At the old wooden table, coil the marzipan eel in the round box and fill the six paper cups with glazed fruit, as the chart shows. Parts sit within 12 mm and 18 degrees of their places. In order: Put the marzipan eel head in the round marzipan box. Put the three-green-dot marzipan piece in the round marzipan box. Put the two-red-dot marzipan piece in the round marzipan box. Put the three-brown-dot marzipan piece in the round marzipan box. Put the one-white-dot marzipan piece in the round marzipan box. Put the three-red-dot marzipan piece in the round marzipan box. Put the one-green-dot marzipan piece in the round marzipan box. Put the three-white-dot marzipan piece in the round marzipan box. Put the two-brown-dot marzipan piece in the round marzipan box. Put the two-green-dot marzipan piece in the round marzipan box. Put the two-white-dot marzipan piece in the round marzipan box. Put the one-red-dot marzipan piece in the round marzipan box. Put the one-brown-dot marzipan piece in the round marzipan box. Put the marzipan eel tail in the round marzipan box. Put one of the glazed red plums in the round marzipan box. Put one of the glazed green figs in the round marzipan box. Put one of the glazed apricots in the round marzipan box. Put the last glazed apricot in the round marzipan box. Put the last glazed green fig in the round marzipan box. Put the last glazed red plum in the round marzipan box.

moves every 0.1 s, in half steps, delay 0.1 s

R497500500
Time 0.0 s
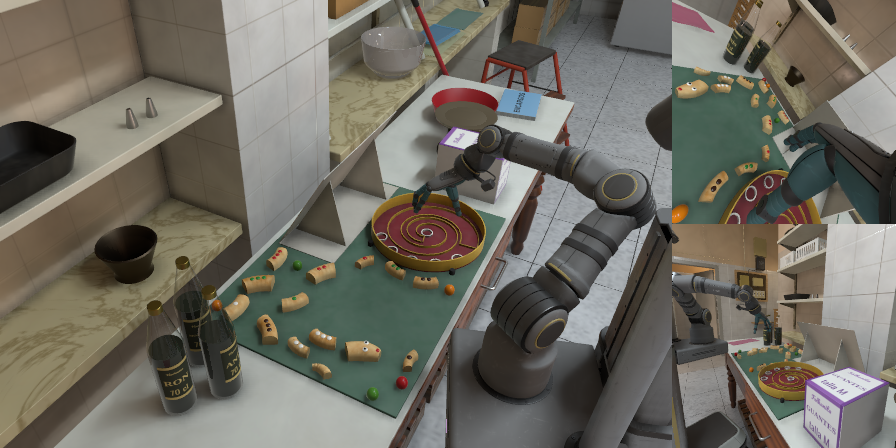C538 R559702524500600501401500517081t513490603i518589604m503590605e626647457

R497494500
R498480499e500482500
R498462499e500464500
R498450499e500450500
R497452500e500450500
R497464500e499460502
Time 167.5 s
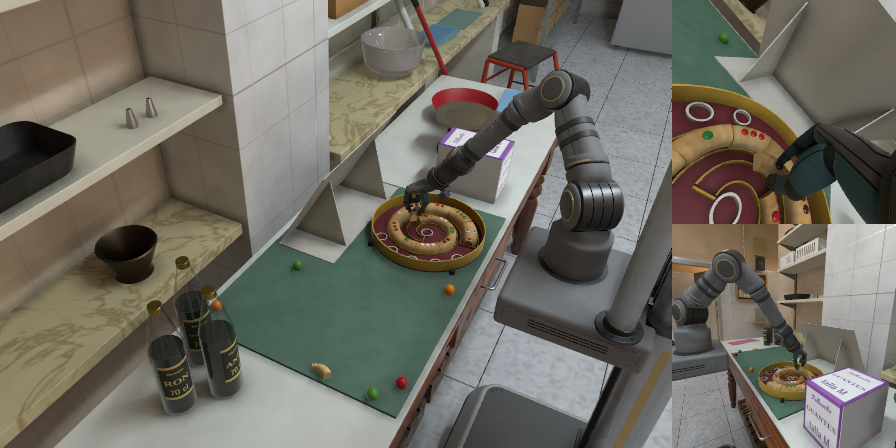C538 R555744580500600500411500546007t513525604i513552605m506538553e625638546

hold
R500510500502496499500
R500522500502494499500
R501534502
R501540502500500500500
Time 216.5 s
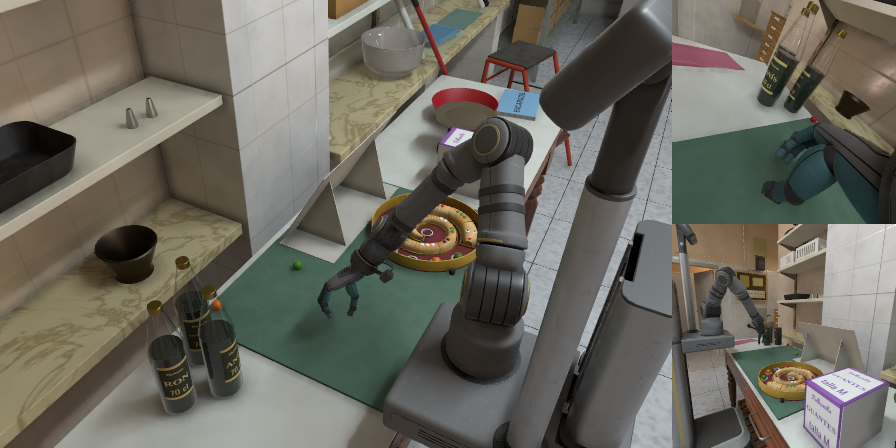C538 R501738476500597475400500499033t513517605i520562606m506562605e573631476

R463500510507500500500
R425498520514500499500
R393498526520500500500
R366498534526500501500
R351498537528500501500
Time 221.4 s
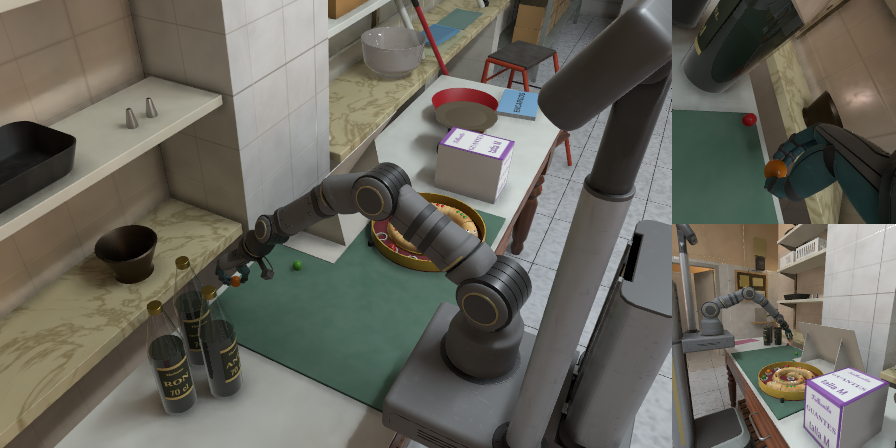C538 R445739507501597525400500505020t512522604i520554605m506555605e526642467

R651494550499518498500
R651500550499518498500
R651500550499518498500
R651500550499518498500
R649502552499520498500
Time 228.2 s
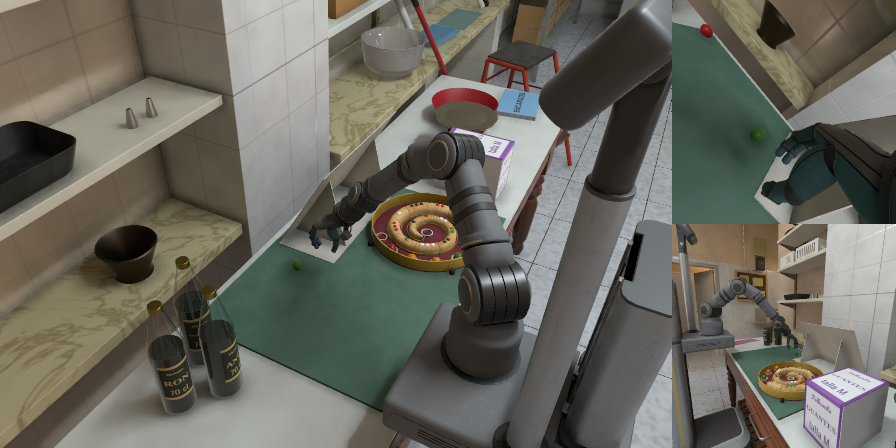C538 R486742537502600503412500548033t513516605i520563606m506562605e550644483

R410522492494498505500
R446514495
hold
hold
hold
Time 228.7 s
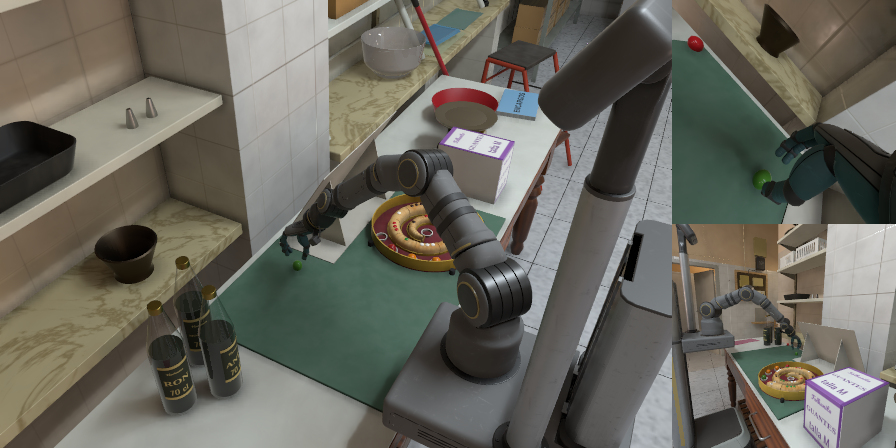C538 R473746535500600500412500548033t513516605i520563606m506562605e541650483

hold
hold
hold
R501500502
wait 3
R502508503
R502518506500502500500
R502530509
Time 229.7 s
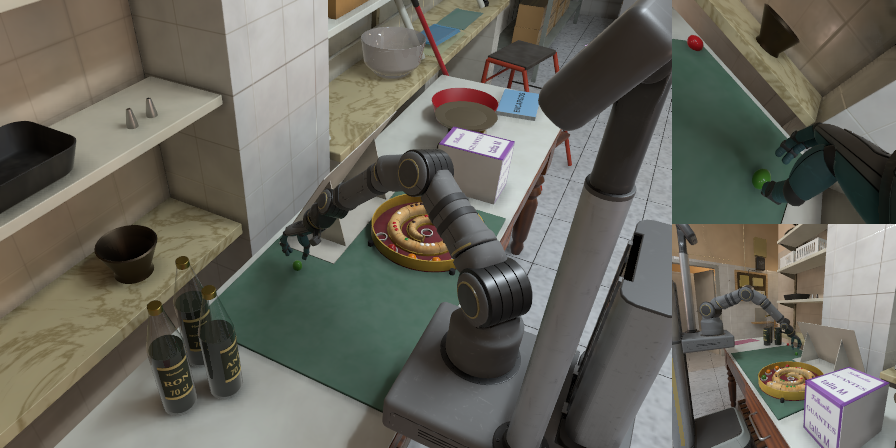C538 R473747536500600500412500548033t513516605i520563606m506562605e542651484

R500538507
R501538504
R500534503t500504500i500496500m500497500
R500524500t500507500i500494500m500495500
R500516500i500494500
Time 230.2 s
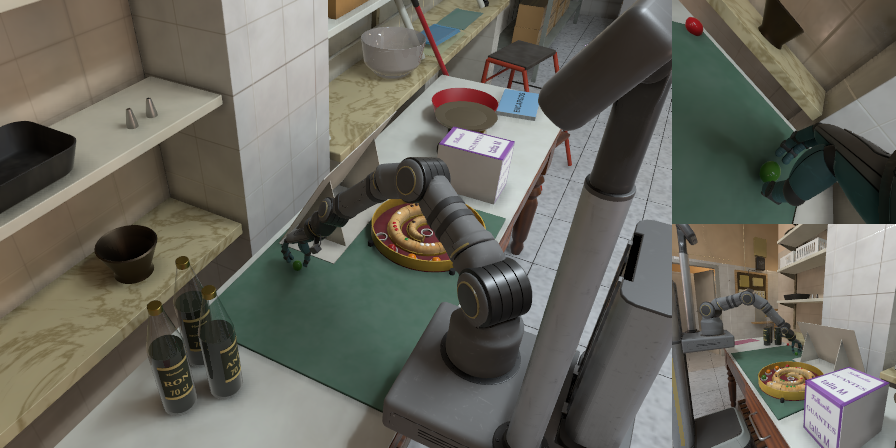C538 R473754537500600500412500548030t513518605i520560606m506561605e541657486

Rt500505500i500494500m500495500
Rt500504500i500494500m500495500
Rt500500499i499498500m499500500
Rt501505499i499498499m499499499
Rt501510497i499496498m500497498
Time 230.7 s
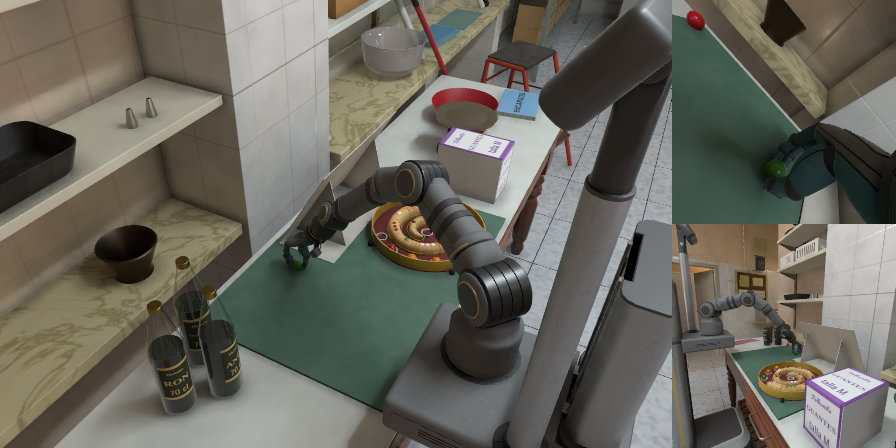C538 R474756537500600500412500548022t512521605i520555606m505556605e541658486

hold
Ri499495499
hold
R500496500m499496499
R500490500
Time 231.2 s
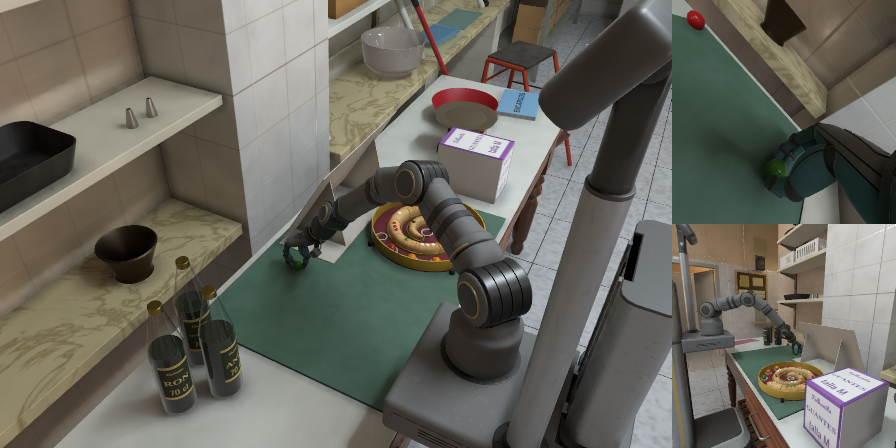C538 R474756537500600500412500548020t513523604i520555606m506556605e541658486

R500476500
R503462500
R518448501500506500500
R542438504500512500500
R586436509498526501500
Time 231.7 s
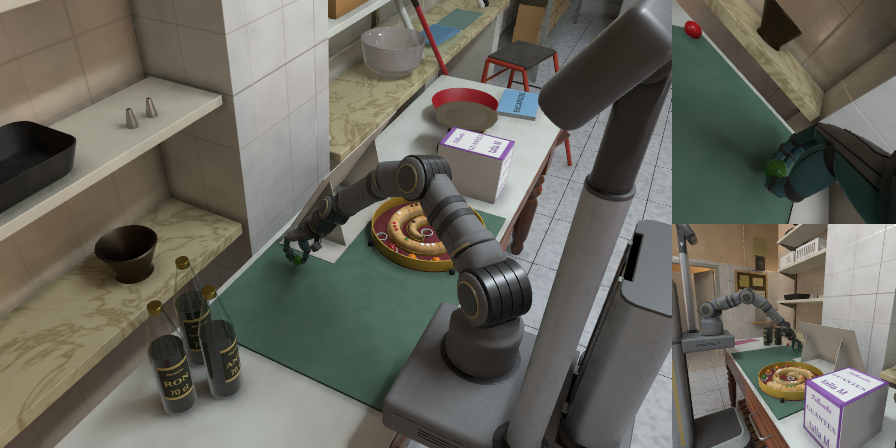C538 R475749537500600501413500550019t513523604i520555606m505556605e543650484

R625442515497540500500
R653456526499554498500
R660470536499562498500
R651488550499564498500
R637502561499566498500
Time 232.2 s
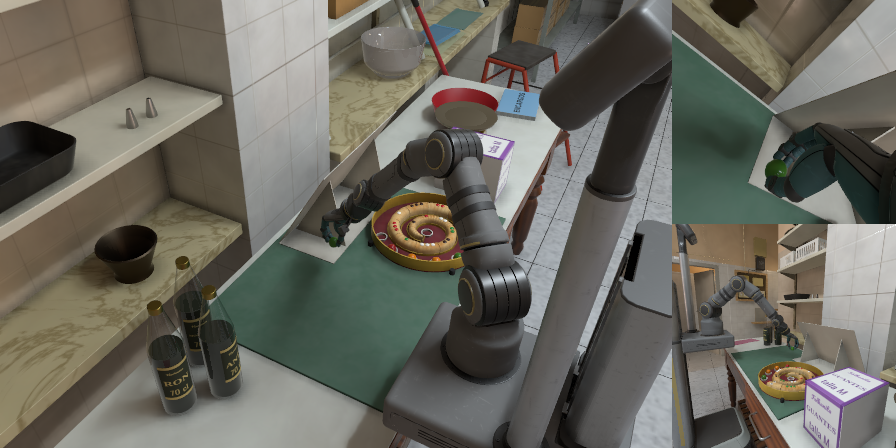C538 R505738542500600500437500577019t513523604i520555606m505556605e555635478

R615514572499566498500t500507498
R594520580500566500500
R571522587500562500500
R551522587502556499500
R528516571503542498500e407568499
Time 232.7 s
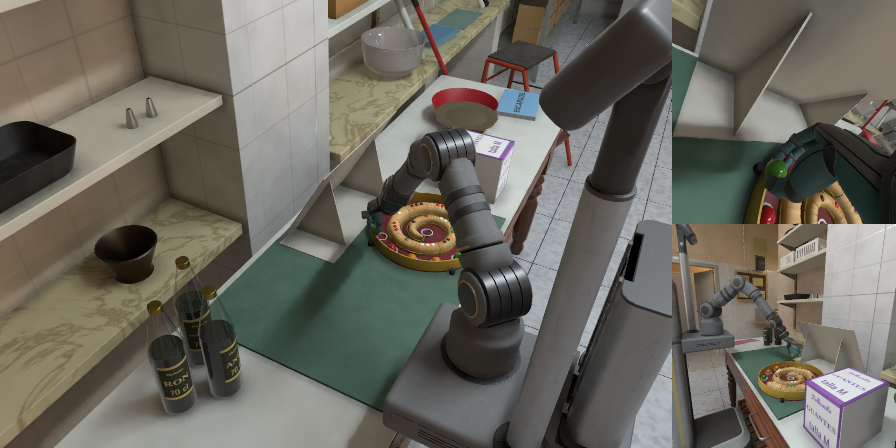C538 R528742559499600498482501598020t512523604i520555606m505555605e544642479

R511510552503528498500e429560498
R500504527502514499500
R498502511502506499500
hold
hold
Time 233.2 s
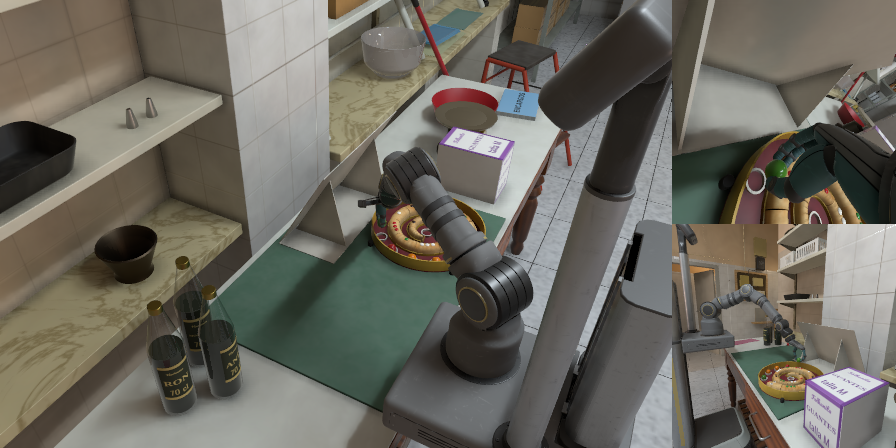C538 R531744568500600499499501600020t512523604i520555606m505555605e535649479

hold
hold
R500512500
R500524500502500499500
R500536500
R500540500
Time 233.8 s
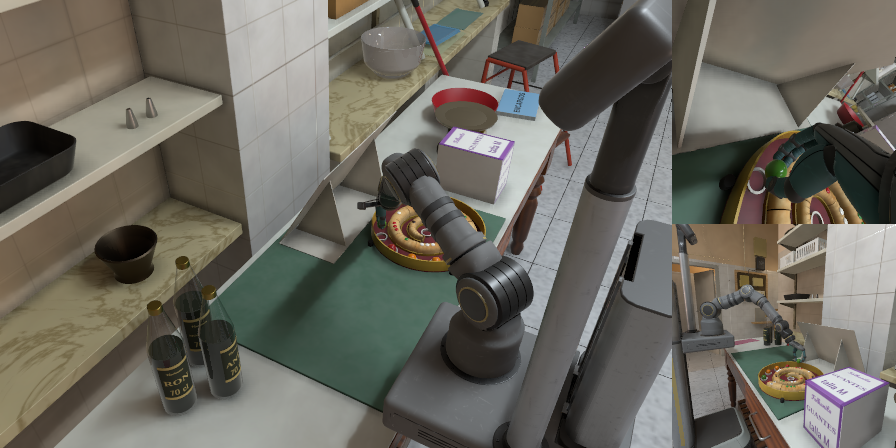C538 R531746568500600500499500600020t512523604i520555606m505555605e535652480

R501536502
R500530500
R500520500
R500514500
hold
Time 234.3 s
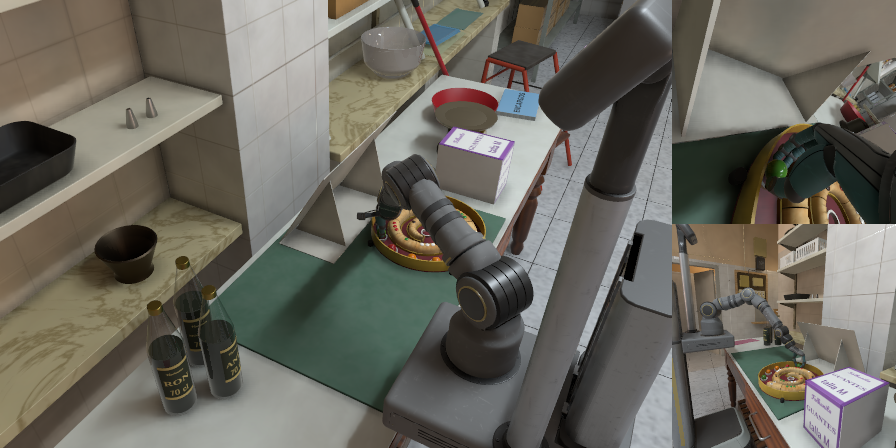C538 R531754568501600500499500600020t512523604i520555606m505555605e536655482

hold
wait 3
Rt500504499i500498499m500499499
Rt501500500i500499500m500499500
Rt500499500i500501500m500501500
Rt500499500i500502500m500502500
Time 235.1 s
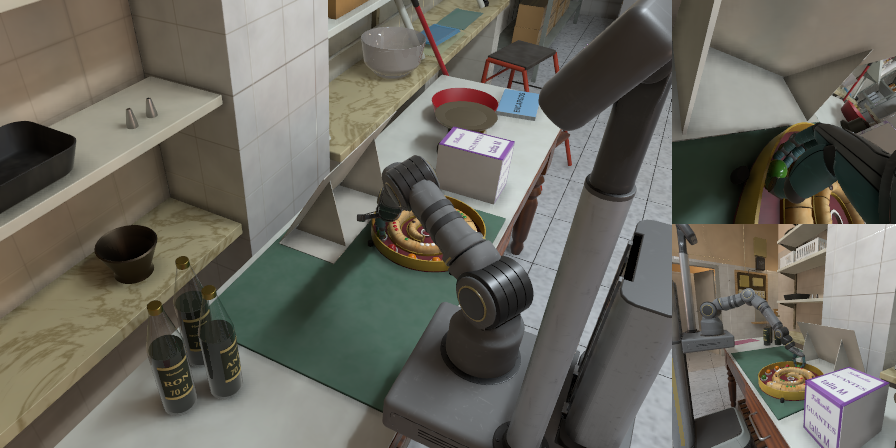C538 R531754568501600500499500600021t512522604i520555606m505556605e536656482

Rt500498500i500503500m500503500
Rt500497500i500503500m500503500
Rt500495500i500506500m500504500
Rt500497500
hold
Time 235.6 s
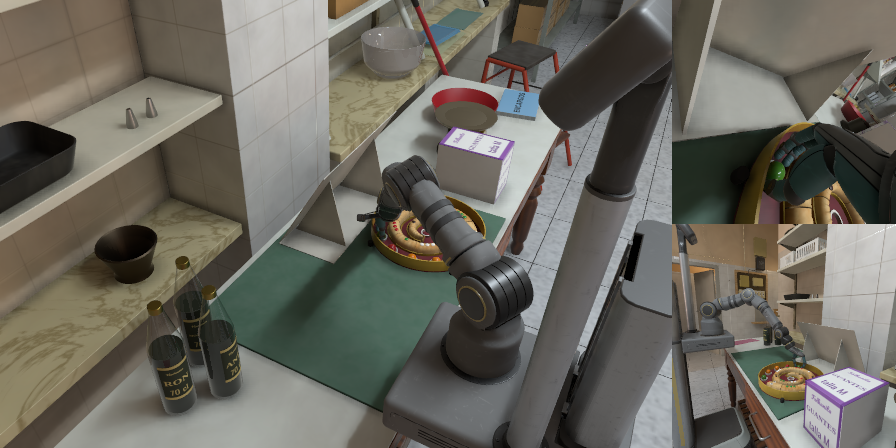C538 R531754568501600500499500600030t512518604i520561606m505560605e536656482

Ri500500499
R500498500
R500494500
R500486500
R500472500
R498458494500498500500t501502500
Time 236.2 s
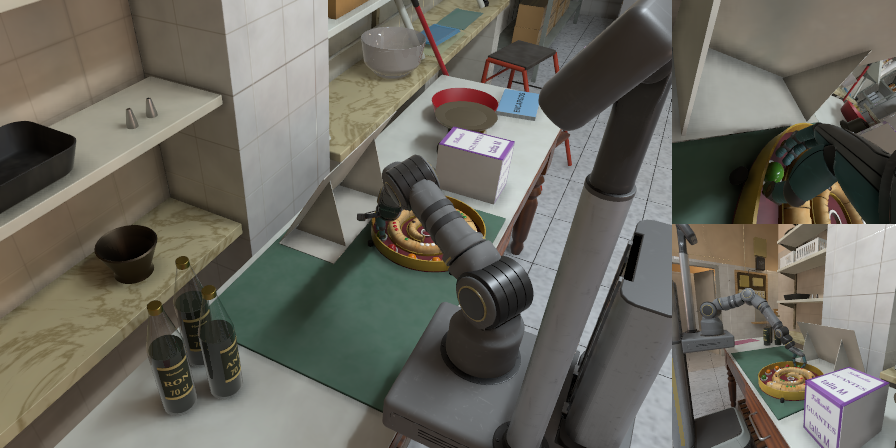C538 R531753568501600500499500600032t512517604i520562605m505562605e536654482

R493448483500494500500t501506499i500499500m500498499
R480442465500486500500t500501500i500501500m501500500
R462444441500476500500t500504500i500499500m500498500
R445454419498464501500t500497501i500500501m500501501
R432466404498456501500
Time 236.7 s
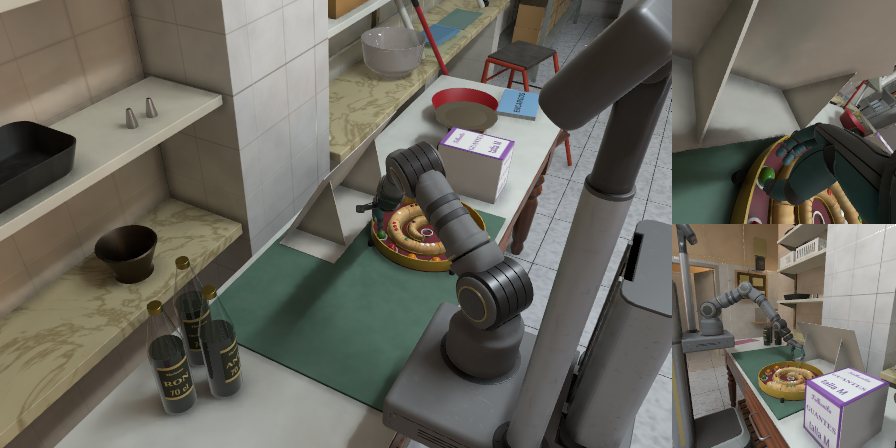C538 R526741561500600501489499599028t513521604i520561605m505560605e540640476

R420478398499452498500
R411488396499450498500
R404496399499450498500
R401500402498450501500
R396500405498450501500
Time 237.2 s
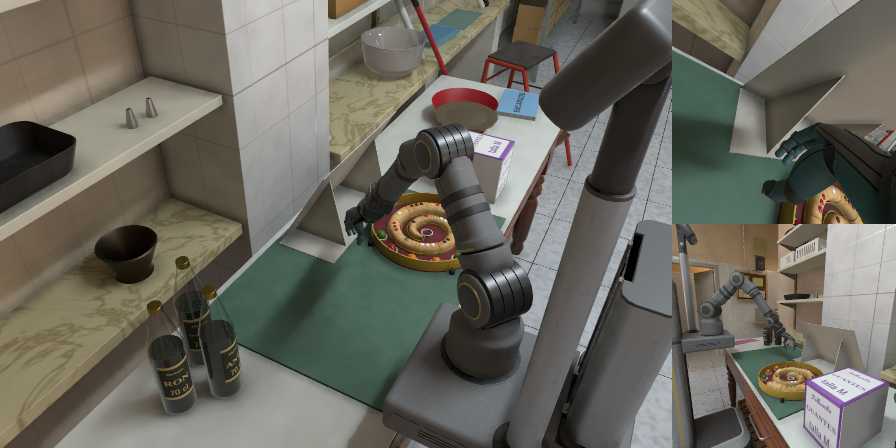C538 R510737540501600501457500590031t513518605i520562606m505561605e547631472

R390500407498450501500
R385498411498450501500
R379500413498450501500
R374500416498450501500
R371500419498450501500
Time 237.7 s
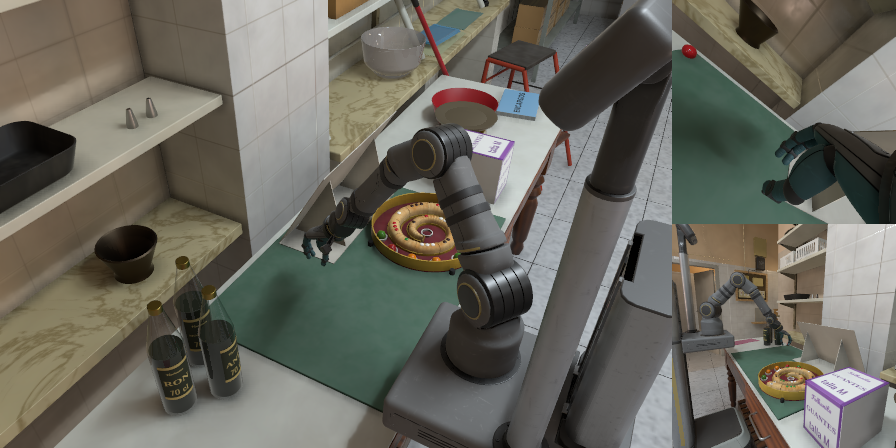C538 R482737517500600501423500564031t513518605i520562606m505561605e542632470

R366500422500450500500
R360506424500450500500
R355514428500450500500
R352522430498452501500
R351526436500452503500
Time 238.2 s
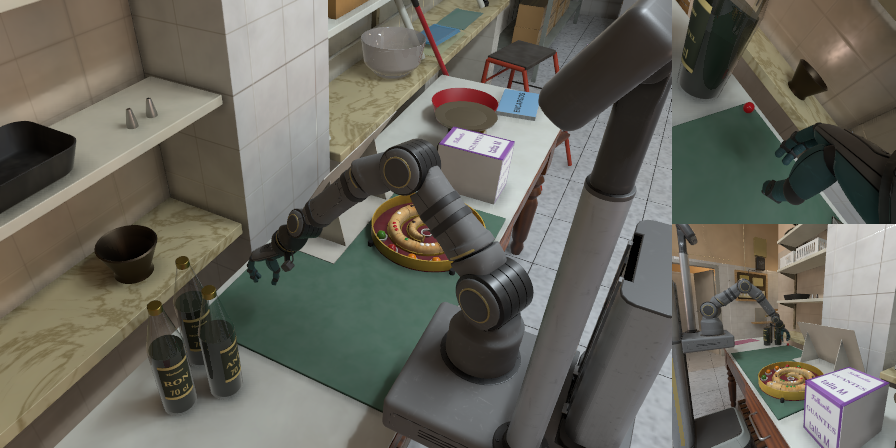C538 R450739500501600500404501529031t513518605i520562606m505561605e527642468

R355530440500456503500e417610479
R376528452501462502500
R408522466501472502500
R446512480501484502500
hold
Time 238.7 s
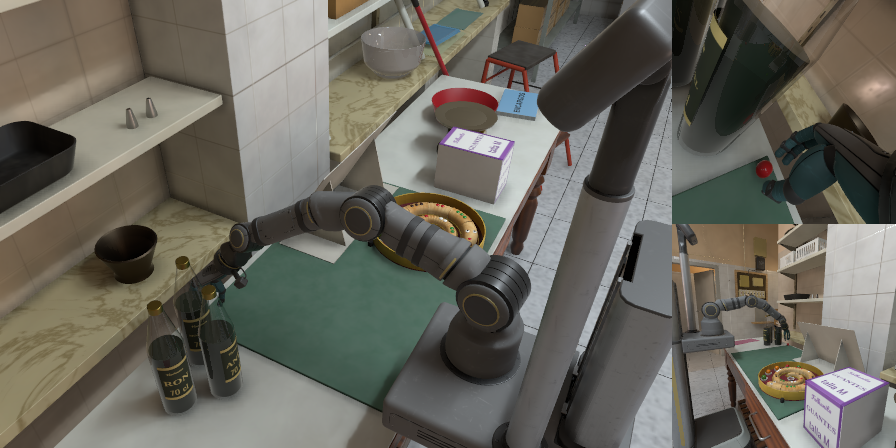C538 R422745488501600500400501499031t513518605i520562606m505561605e512665463

R493500500
hold
hold
hold
R500510507
R499520513498500501500
